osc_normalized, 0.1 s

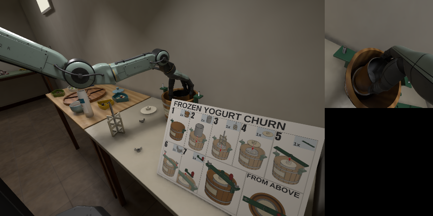R 851 104 157, -2 -1 -100, 97 22 -2, 100, tips 20 -1 149, 27 118 150, 5 119 150, -16 116 145. Base. Camera 473 -618 505, 31 83 -46, 91 -39 -10

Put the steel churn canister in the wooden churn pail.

[0.001, -0.001, -0.032, 0.000, 0.000, 0.000, -0.48, 0.000, 0.000, 0.000, 0.000, 0.000, 0.000, 0.000, 0.000, 0.000, 0.000, 0.000, 0.000, 0.000, 0.000, 0.000]
